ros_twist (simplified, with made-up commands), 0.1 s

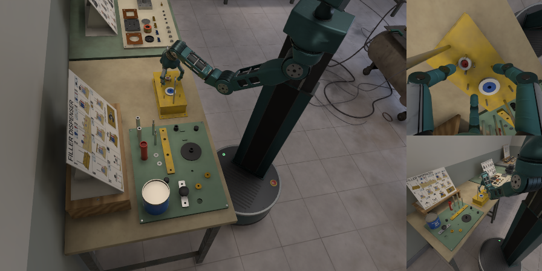R 94 -565 878, 0 0 -100, 46 89 0, 81, tips 0 -48 152, 43 25 153, -43 25 153. Base. Camera 1084 73 1974, -56 -22 -80, -51 85 13

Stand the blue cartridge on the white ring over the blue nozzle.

twist: {linear: {x: 0.027, y: 0.030, z: -0.002}, angular: {x: 0.04, y: -0.02, z: -0.64}}
gripper: {position: 0.083}
thumb: {thumb_x: 0.000, thumb_y: 0.000, thumb_z: 0.000}
index: {index_x: 0.000, index_y: 0.000, index_z: 0.000}
middle: {middle_x: 0.000, middle_y: 0.000, middle_z: 0.000}
cmd_vel: {linear: {x: 0.000, y: 0.000}, angular: {z: 0.00}}
